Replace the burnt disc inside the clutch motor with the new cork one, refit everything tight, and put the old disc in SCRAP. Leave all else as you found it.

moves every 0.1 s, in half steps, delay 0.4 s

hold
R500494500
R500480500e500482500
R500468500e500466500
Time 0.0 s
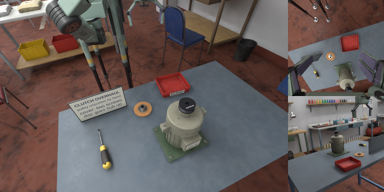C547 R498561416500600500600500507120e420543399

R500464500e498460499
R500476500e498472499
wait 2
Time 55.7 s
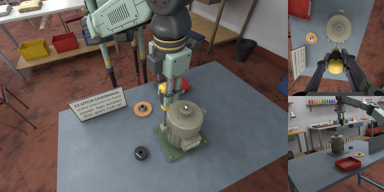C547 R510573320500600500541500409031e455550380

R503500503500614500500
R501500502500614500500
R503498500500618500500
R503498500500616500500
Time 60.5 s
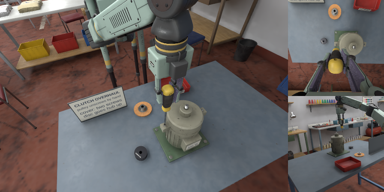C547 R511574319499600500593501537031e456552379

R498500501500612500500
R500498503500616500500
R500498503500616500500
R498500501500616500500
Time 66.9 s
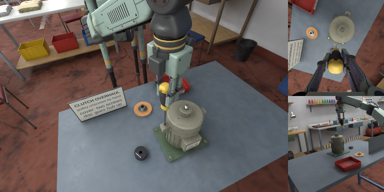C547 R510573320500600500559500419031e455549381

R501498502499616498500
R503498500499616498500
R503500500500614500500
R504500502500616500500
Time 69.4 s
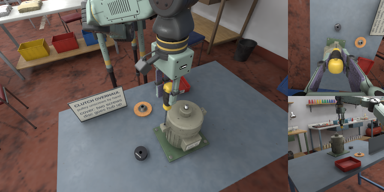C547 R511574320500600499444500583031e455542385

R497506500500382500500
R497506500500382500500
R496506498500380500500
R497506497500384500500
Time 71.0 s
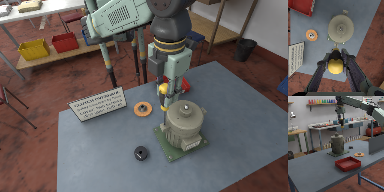C547 R510574320499600500568501427031e455550380

R504506499500414500500
R502498499502454499500
R502492499502494499500
R500490500499532498500
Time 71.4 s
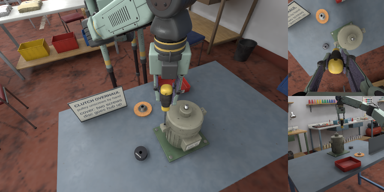C547 R510574319499600500600501501031e456551380

R498492501499562498500
R497498500500590500500
R498500501500606500500
R500500503500612500500
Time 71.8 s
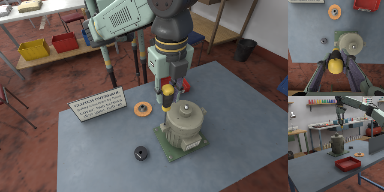C547 R511574319499600500593501536031e457551380

R497498503499616498500
R498500501499616498500
R500500503500618500500
R500500503502616499500
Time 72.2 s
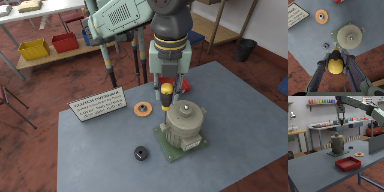C547 R510573319499600500598501479031e456550380

R500498503500618500500
R500498503500616500500
R503500503500614500500
R501502502499616498500
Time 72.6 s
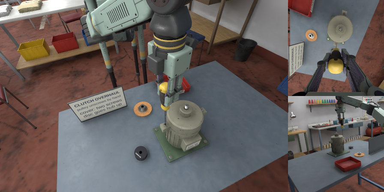C547 R510573320500600500551500414031e455549381

R503500500499618498500
R503498500500616500500
R503498500500616500500
R503500500500616500500
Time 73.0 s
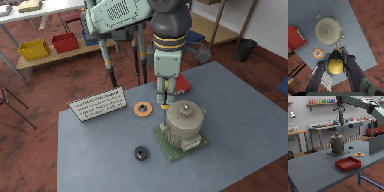C547 R510573320500600500470500405031e455547382

R502500499500614500500
R502498499500616500500
R502498499500618500500
R502500499499618498500
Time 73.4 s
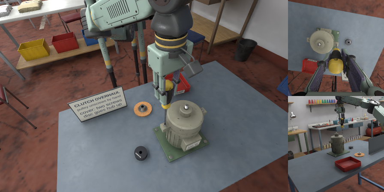C547 R511573320500600500409500459031e455545383

R502500499499614498500
R499500498500600500500
R500500497500580500500
R500508497500546500500
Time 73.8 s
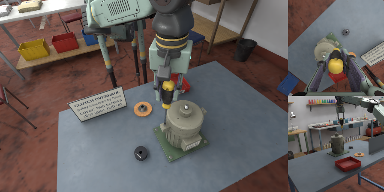C547 R511573320500600500408500539031e455543384

R500514500500518500500
hold
R500506500
hold
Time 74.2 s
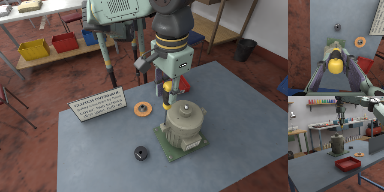C547 R511573320500600500456500590031e456541385

hold
R500506500500466500500
R500506500500432500500
R500506500501406502500
R500506500501392502500
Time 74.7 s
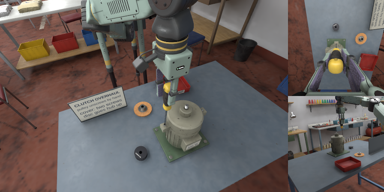C547 R511574320500600499464501593031e455541385

R498506501500382500500
R497506500500382500500
R497506500500384500500
R497506500500382500500
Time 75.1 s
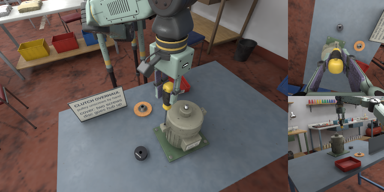C547 R511574320500600500431500572031e455542384

R497506500500382500500
R497506497500380500500
R497506497500380500500
R499506496498384501500
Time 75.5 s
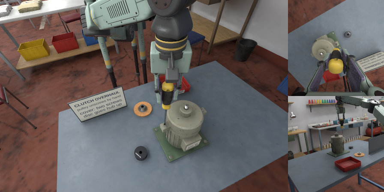C547 R511574321500600500400500497031e454545383

R499506496498384501500
R499506496500382500500
R499506496499380498500
R499506496499382498500
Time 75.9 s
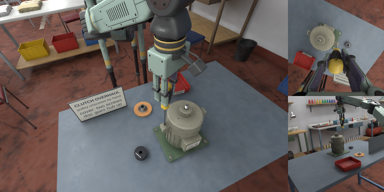C547 R510574321500600500436500424031e454547382

R501506494499380498500
R503506495500382500500
R503506495500380500500
R502506496499380498500
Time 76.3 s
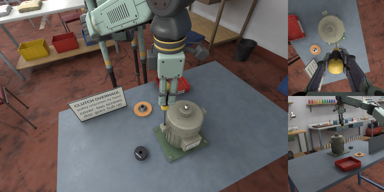C547 R510574320499600500512500401031e454549381

R502506496500382497500
R502506496502384499500
R505506496500394500500
R504506499500414500500
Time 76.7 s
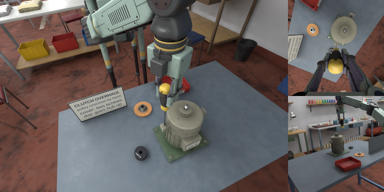C547 R510574320499600500582501443031e455550380

R502498499
R502492499502494499500
R500490500499532498500
R501492502499562498500
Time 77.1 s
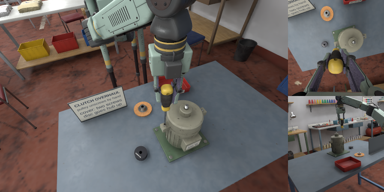C547 R510574319499600500598501518031e456551380

R497498500500588500500
R497500500500606500500
R498500501500614500500
R498498504500616500500
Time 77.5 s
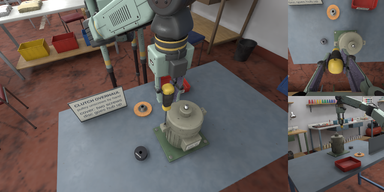C547 R511573319500600500596500528031e456551380

R500500503499614498500
R500500503499616498500
R500500503502618499500
R500498503502616499500
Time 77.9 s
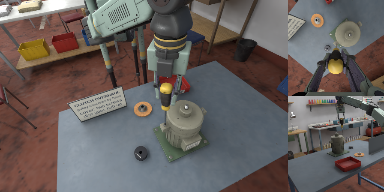C547 R510573319499600500591500458031e456550380

R501500502500616500500
R500500503498616501500
R501500502500616500500
R501498502499616498500
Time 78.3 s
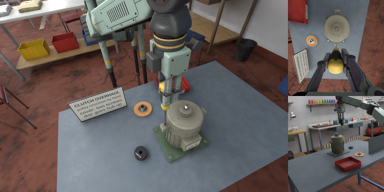C547 R510573320500600500531500405031e455548381

R503498500499616498500
R504500502500618500500
R503500500500616500500
R503500500500616500500
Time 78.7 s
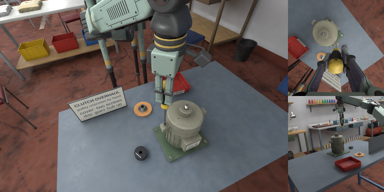C547 R510573320500600500450500413031e454546382

R502498499500616500500
R503498497499616498500
R500500497499616498500
R500500497500612500500
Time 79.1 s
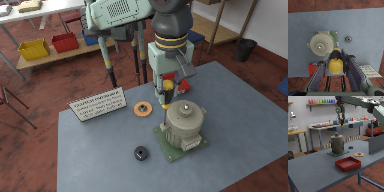C547 R511573320500600500402500478031e455544383

R499500498500600500500
R502502499500582500500
R500508500500548500500
R500512500
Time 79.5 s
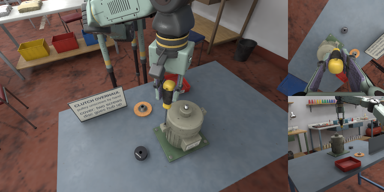C547 R511573320500600499418500557031e455542385

R500510500
hold
hold
R500506500500466500500
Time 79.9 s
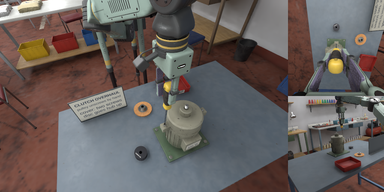C547 R511573320500600500463500593031e456541385

R500506500500430500500
R500506500500404500500
R498506501501390502500
R498506501500382500500
